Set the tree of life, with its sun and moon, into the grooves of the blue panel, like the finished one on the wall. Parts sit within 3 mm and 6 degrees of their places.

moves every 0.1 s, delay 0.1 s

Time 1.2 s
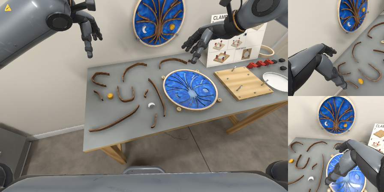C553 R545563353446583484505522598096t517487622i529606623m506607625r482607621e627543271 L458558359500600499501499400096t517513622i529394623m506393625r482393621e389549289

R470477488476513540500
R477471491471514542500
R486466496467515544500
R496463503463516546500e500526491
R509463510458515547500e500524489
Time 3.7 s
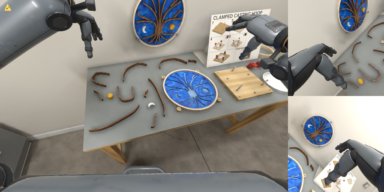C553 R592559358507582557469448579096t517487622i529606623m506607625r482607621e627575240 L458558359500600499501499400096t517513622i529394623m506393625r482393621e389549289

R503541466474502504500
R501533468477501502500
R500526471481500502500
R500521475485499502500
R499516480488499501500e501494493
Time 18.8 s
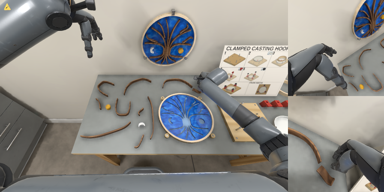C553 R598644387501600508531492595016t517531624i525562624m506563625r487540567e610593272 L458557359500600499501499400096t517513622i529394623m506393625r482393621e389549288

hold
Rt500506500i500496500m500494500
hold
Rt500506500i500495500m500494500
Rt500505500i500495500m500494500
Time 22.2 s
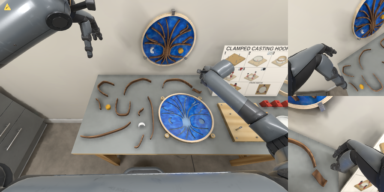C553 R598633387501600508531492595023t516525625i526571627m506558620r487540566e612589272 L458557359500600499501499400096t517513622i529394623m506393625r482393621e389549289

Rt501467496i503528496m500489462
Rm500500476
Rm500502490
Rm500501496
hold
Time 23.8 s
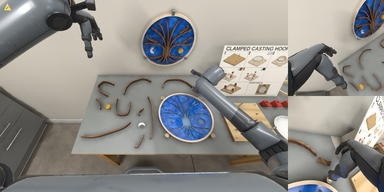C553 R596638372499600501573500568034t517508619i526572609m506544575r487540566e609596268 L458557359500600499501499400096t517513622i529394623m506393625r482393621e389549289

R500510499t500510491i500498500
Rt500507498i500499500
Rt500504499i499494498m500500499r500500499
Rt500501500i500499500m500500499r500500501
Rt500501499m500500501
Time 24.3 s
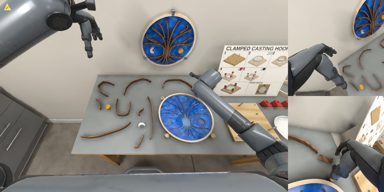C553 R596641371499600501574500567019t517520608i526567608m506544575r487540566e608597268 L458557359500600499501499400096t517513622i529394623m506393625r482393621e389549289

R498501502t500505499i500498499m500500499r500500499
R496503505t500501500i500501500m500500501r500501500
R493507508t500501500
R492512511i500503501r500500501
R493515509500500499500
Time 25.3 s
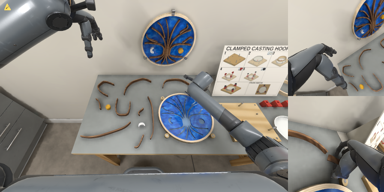C553 R593650376500600500574500567018t517523607i526570609m506544575r487540567e603600272 L458557359500600499501499400096t517513622i529394623m506393625r482393621e389549289

hold
hold
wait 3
R500501500
hold
R500501500
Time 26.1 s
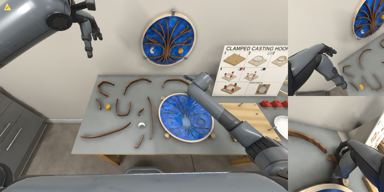C553 R593651376500600500574500567018t517523607i526570609m506544575r487540567e603600272 L458557359500600499501499400096t517513622i529394623m506393625r482393621e389549289

R500501500
R500501500
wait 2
Rt500503500i500497500
Rt500505500i500495500
hold
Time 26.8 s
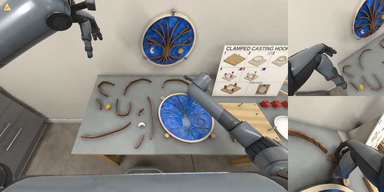C553 R593651376500600500574500567017t517523607i526569609m506544575r487540567e602600272 L458557359500600499501499400096t517513622i529394623m506393625r482393621e389549289

Ri500495500
Rt500502500i500495500
R500501499i500495500
Rt500502500i500495500
Rt500499500i500499500m500500499
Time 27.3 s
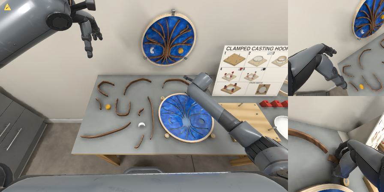C553 R593651376500600500574500567008t517528607i525561609m506544575r487540567e602600272 L458557359500600499501499400096t517513622i529394623m506393625r482393621e389549289

Rt500501499i500498498m500500498r500500498
Rt501503499i500497498m500500497r500500497
Rm500500497r500500497
R500501500t500504499i499496499m500500497r500500497
Rm500500497r500500497
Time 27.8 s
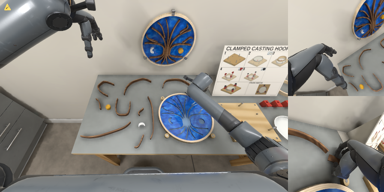C553 R593651376500600500574500567007t518529607i525560608m506544572r487540564e603600272 L458557359500600499501499400096t517513622i529394623m506393625r482393621e389549289

Rm500500497r500500497
Rm500500497r500500497
hold
Rm500500497r500501497
hold
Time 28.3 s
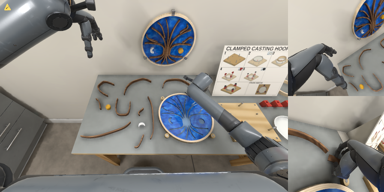C553 R593651376500600500574500567006t517529607i525560609m506544568r487540560e603600272 L458557359500600499501499400096t517513622i529394623m506393625r482393621e389549289

Ri500495498m500500497r500501498
R500500500
R500499500
R500497501m500501499r500501499
R500494500
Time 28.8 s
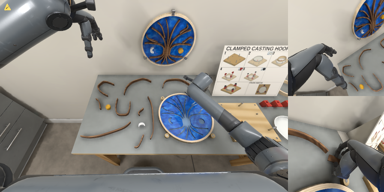C553 R593651375500600500574500567006t517529607i525560609m506544564r487542557e602600272 L458557359500600499501499400096t517513622i529394623m506393625r482393621e389549289

R500491500
R500490500
R500489500
R500488500
R500489500
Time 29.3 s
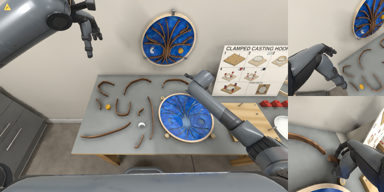C553 R593646376500600500574500567007t517529607i525560609m506545564r486542556e603599272 L458557359500600499501499400096t517513622i529394623m506393625r482393621e389549289

R500494500
hold
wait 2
Lm500508500r500502501
Lm500530495r502525501
Li500501500m500553475r505554485
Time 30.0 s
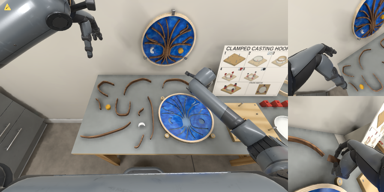C553 R593643376500600500574500567007t517529607i525560609m506545564r486542556e604599272 L458557359500600499501499400096t517513622i529394623m506395625r482393621e389549289

Lm500551455r504559459
Lm500530458r502538447
hold
hold
Lm500500498r500500495
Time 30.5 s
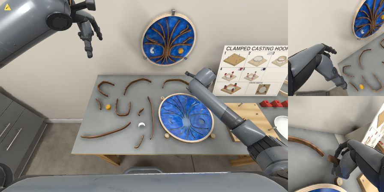C553 R593644376500600500574500567007t517529607i525560609m506545564r486542556e604599272 L458557359500600499501499400071t517513622i529395624m506456577r487460571e389549289

R499499499 L500501500t500497501i499508501m500500499
R494498499501498501500 L501504499499497498500t500492502i499514502r500500499
R488497498501495503500 L502509499498493496500t500488502i499515501
R479496495502491504500 L503516499497489494500t500490501i499513500
R471494493503488506500 L505523498495485491500t500489500i499511500
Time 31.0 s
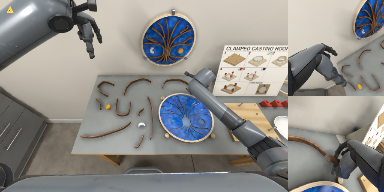C553 R590643375498600501572501570007t517529607i525560609m506545564r486542556e604599271 L458559359503600498506498400057t517505624i528408625m506456575r487460566e389550289

R463493492504485507500e505501489 L506529497493481489500t500491500i499512500
R458492492505483508500 L507532497491478488500t500490500i499512500
R456491491505482508500 L508534497490477488500t500490500i499512500
R456491491506482508500 L508535497489477489500t500491500i499511500
R457492491507483508500 L507535497487478489500t500492500i500505500
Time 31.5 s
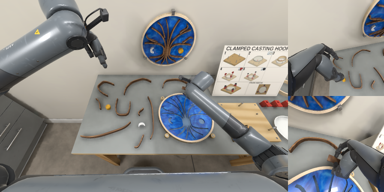C553 R569639371484598507548502587007t517529607i525560609m506545564r486542556e606600265 L463575357525596489539479410032t517490624i526427625m506456575r487460566e391558290

R457492490508483508500e501502491 L508534497486479489500t500492500i500504500e503508502
R457492490508483508500 L508534497485479490500t500490500e502502502
R457491491509483507500 L507534497484480491500t500499499i500503499
R456492491509483507500 L507535497482481491500t500492498i499509497m500500498r500500499
R456492491510483507500 L507534497482482491500t500497500i500499500m500500499r500500501
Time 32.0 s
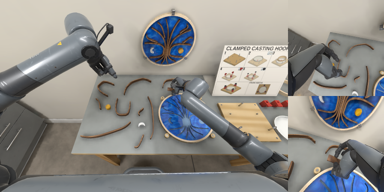C553 R544633366467594514518492598007t517529607i525560609m506545564r486542556e605602261 L468594355550584479563448442016t517478624i525435625m506456575r487460566e393564291

R456492491511484507500 L507529498484485493500t500496500i500502500r500499500
R457492491511484506500 L506523498487488495500t501491498i500507498m500500498r500500498
R457492491511484506500 L504516498491492496500t501484496i499514495m500500497r500500497
R456492491512485506500 L502509498495496498500t499501500i500495501m500500501r500500501
R456492491513485506500 L501504499498498499500t499506502m500500503r500500502
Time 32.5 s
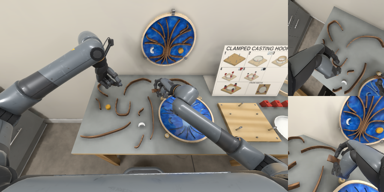C553 R519629362452585519489472595007t517529607i525560609m506545564r486542556e602605260 L472608353565570472567429477000t518467622i524445622m506456572r487460565e398573292

R456492491513485506500 L500501500
R457492491513486505500
R459493491513487505500t502504499
R464493492512489504500
R470495493510491503500
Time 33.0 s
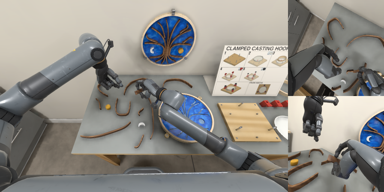C553 R492623357437574525467446577007t517529608i525560609m506545564r486542556e593610263 L472609353567569472566428480011t517473624i525435625m506456575r487460567e398573292

R479496495507494503500
R488497497505496502500
R495499499
hold
hold
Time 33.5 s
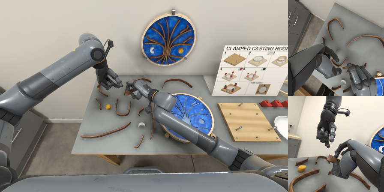C553 R484622355433569527463437568007t518529608i525559609m506545564r486542556e590611265 L472609353566569472567428480011t517473624i525435625m506456575r487460567e398573292

hold
L504503499499501501500
L508507497499501502500
L511510496500501502500
L512512495
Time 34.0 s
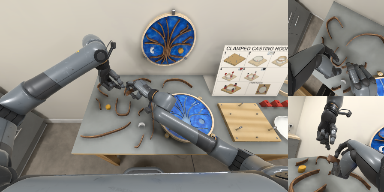C553 R484622355433569527463437569007t518529608i525559609m506545564r486542556e590611265 L475612352565571471568429479011t517473624i525435625m506456575r487460567e400574293

L512513494
L511513494
L509510496
L508508497
L505505498
